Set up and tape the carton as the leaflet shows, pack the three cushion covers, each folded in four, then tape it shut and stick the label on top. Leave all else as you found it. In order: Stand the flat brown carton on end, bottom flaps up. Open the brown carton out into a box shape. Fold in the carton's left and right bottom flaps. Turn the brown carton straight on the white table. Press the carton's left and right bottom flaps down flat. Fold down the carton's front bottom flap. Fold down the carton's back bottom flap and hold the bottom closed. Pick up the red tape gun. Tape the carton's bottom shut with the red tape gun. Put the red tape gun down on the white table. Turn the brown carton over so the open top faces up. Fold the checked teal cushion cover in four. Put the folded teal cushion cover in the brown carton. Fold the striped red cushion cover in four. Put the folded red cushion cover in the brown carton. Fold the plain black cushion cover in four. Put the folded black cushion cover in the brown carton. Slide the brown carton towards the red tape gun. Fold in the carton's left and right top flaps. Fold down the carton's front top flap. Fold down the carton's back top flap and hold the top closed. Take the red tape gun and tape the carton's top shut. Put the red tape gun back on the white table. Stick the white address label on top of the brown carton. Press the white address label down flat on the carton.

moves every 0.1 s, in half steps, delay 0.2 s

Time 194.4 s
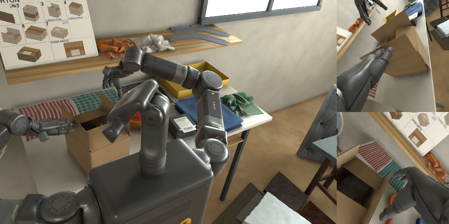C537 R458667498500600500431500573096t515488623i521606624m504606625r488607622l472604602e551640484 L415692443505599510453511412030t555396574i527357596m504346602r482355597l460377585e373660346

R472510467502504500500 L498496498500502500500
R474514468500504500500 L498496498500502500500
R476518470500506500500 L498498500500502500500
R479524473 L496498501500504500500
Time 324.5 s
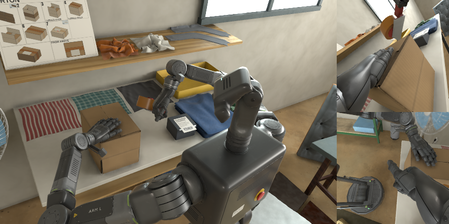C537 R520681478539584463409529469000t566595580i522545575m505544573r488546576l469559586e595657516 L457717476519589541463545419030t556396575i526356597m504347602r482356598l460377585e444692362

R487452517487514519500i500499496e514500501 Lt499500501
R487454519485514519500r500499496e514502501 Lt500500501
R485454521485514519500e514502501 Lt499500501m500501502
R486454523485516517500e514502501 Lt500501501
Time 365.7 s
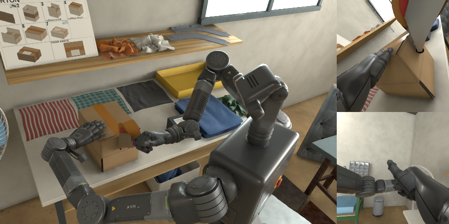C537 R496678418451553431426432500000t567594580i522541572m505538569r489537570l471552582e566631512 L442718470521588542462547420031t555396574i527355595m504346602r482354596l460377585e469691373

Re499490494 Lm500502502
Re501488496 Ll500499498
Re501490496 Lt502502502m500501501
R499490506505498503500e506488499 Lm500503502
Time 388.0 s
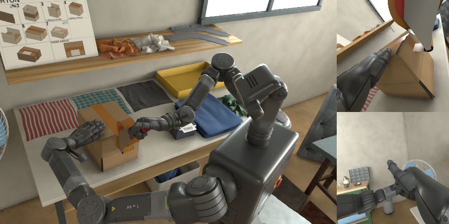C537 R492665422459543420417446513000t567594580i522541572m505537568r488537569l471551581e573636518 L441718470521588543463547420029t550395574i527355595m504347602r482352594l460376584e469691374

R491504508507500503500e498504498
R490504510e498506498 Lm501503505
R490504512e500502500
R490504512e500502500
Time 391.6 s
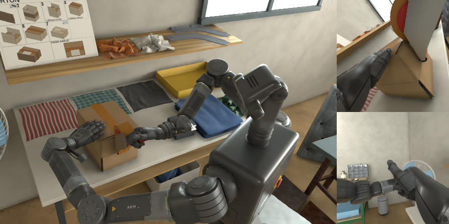C537 R489677422456548424421439508000t567594580i522541572m505537568r488537570l471551581e569643518 L441718470521588542463547420029t549394574i527355595m504346602r482352594l460376584e469691374

Re502492500
hold
R503496506
R510492508504494501500
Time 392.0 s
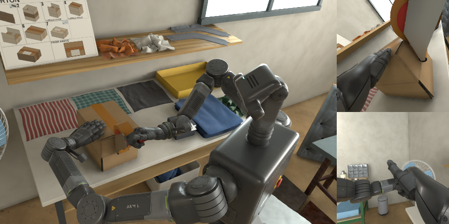C537 R489677422456548424421439508000t567594580i522541572m505537568r488537570l471551581e569643518 L442718470521588542463547420029t549394574i527355595m504346602r482352594l460376584e469690373

R519486513502488502500e528506519
R528480519500482500500e542522529
R535476522500478498500e553540535 Lm501504504
R537476524499476496500e557564534
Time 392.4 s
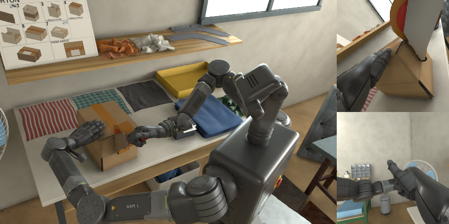C537 R492675424461547421420440503000t567594580i522541572m505537568r488537569l471551581e574646521 L441718470521588542463547420029t550395574i527355595m504346602r482352594l460376584e469690373

R533474525499474496500e553596525
R529480525499474496500e547630512
R526478530499476496500e538634495
R521486535501480494500e528612485 Lm501504505
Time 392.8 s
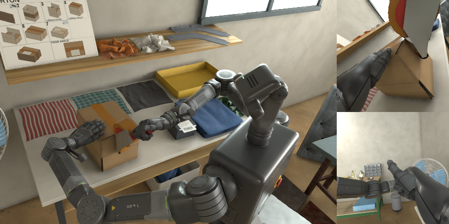C537 R499671427476545414418443492000t567594580i522541572m505537568r488537569l471551581e583659526 L442718470521588543463547420029t550395574i527355595m504347602r482352594l460376584e469690373

R522484533499478496500e517576483
R522486533500476498500e510550486 Lm501503504
R522488533500476498500e504530489
R520490531502476500500e501520492
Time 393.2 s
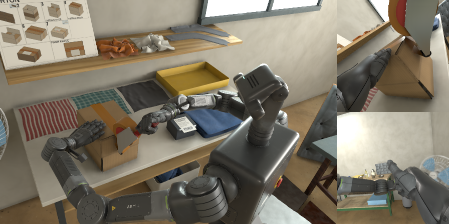C537 R505668434495544410418447479000t567594580i522541572m505537569r488537570l471551581e589684523 L442718470521588543463547420029t549395574i527355595m504347602r482352594l460376584e469690373

R518492529502474500500e493512493 Lm501503503
R514494524502478502500e493506497
R511496518502484502500e496502499
Re496500499
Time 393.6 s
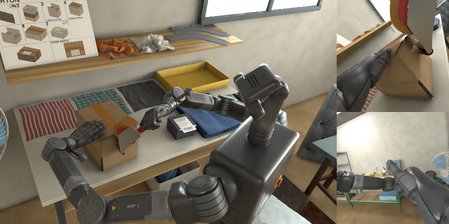C537 R510667440510543410421449466000t567594580i522541572m505537569r488537570l471551581e589688522 L442718470521588543463547420029t549395574i527355595m504346602r482352594l460376584e469690373

R501496504e496500499
Re498498500
Re498498500
R498498500503498506500e498498500 Lt502501500
Re498498500
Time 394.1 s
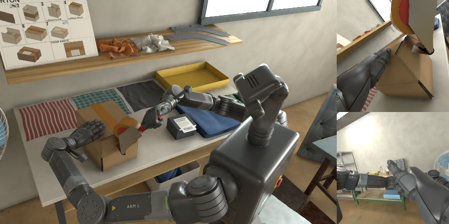C537 R511666441514542411422449464000t567594580i522541572m505537569r488537570l471551581e589688521 L442718470521588542463547420029t549395574i527355595m504347602r482352594l460376584e469690373

Re498498500
R499500492503504508500e503498504 Lm502504504
R501502482504510511500e509500504 Lt502501501
R503506469507514515500e513498506 Lt503501501
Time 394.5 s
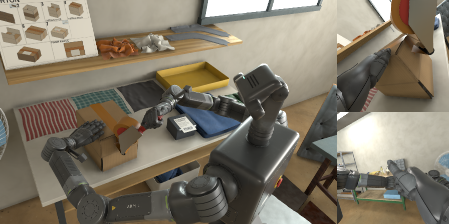C537 R511666441514543411422449463000t567594580i522541572m505537569r488537570l471551581e589688521 L441718470521588542463547420029t549394574i527355595m504346602r482352594l460376584e469690373

R505508460509518519500e514492508 Lt502501502
R506512456511522518500e512486510
R506514456512522520500e509478515
R504514457512520520500e499460516
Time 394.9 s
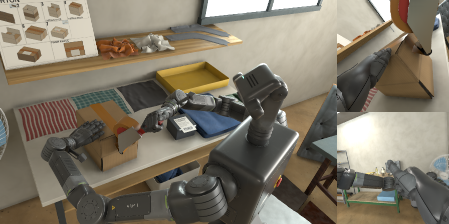C537 R510669434499546411423444471000t567594580i522541572m505537568r488537569l471551581e592687523 L441718470521588543463547420029t551394574i527355595m505347602r482352594l460376584e469690373

R500514457514518520500e488426523 Lm502504505
R501514459514514520500e474376527
R504512465511510518500e460336515
R503512473511510516500e452328494
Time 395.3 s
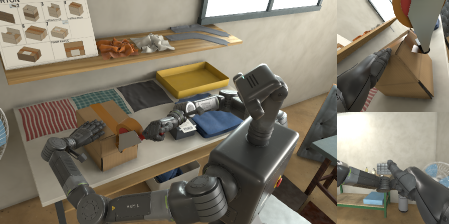C537 R510674425481551416426437478000t567594580i522541572m505537568r488537569l471551581e589672527 L441718470521588543463547420029t550394574i527355595m504347602r482352594l460376584e469690373

R496520478515516516500e444354472
R495526472518518519500e436396459
R494528467520518521500e430434452 Lt501501501m501504504e500502502
R492530467520516521500e430460450 Le500502502
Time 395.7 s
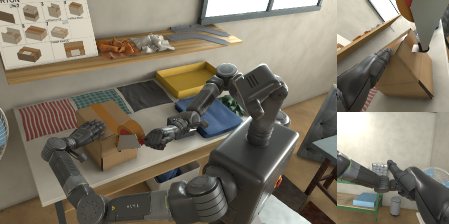C537 R509678419469554422431431480000t567594580i522541572m505537568r488537569l471551581e577644523 L441718470521588543463547420029t550395574i527355595m504347602r482352594l460376584e469690373

R492530469522514520500e434478451 Le501502504
R491532471522514520500e443502457
R489534475524514520500e451522464 Le501502504
R488536478524514518500e458532471
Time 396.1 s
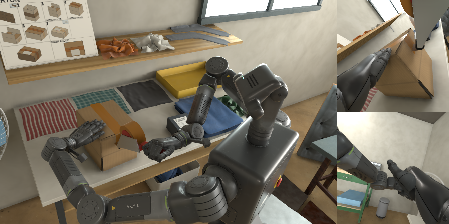C537 R506686412453558433438425479000t567594580i522541572m505537568r488537569l471551581e564641514 L441718470521588543463547420029t550395574i527355595m504347602r482352594l460376584e469691373

R488536480524512518500e462540468
R488536480524510518500e466542472
R489530486523508516500e475538476
R492520491519506513500
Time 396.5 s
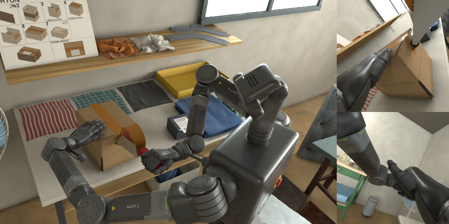C537 R503693408442560445444421475000t567594580i522541572m505537568r488537569l471551581e558648510 L441718470521588543463547420029t550395574i527355595m504347602r482352594l460376584e469691374

R499510494
hold
hold
R502496502
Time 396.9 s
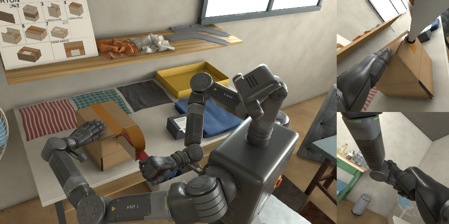C537 R501699406435560453449420469000t567594580i522541572m505537568r488537569l471551581e554655506 L441718470521588543463547420029t550394574i527355595m504347602r482352594l460376584e469691374

hold
hold
R502496502
R500496502
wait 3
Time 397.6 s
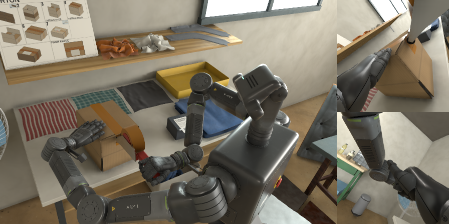C537 R500699406435560453449420469000t567594580i522541572m505537568r488537569l471551581e554655506 L441718470521588543463547420029t550394574i527355595m504347602r482352594l460376584e469691374

R503498504507500503500e505506503
R499500506e510516508
R497500509507500503500
R499500506507500503500
R501498504e505506503 Lt500501502
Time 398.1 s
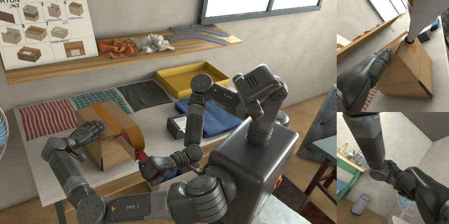C537 R500699407434560454449420469000t567594580i522541572m505537568r488537569l471551581e556658508 L441718470521588542463547420029t550394574i527355595m504347602r482352594l460376584e469691374

R501498504e505506503
Lm502504505
hold
R501494504 Lt501502501
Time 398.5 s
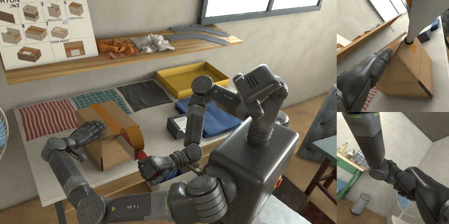C537 R500699407434560454449420468000t567594580i522541572m505537568r488537570l471551581e557659509 L442718470521588543463547420029t550394574i527355595m504347602r482352594l460376584e469691374

R502486502502500500500 Lm502503504
R504476499497500496500 Lm502504504
R504462499491500494500 Lt503501502m501505506
R504454499488500490500e507474507 Lt503501502m501506506
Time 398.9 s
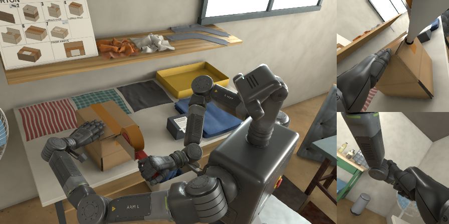C537 R500699407435560454449420469000t567594580i522541572m505537568r488537570l471551581e557659509 L441718470521588543463547420029t549395574i527355595m505346602r482352594l460376584e469691374

R502450502488498488500e509468506 Lt501501501m501505505
R501450506486498488500e512466508 Lt499500501m501506506
R496450513486500488500e517470513 Lt498500501m501503503
R493450516486500488500e519474513
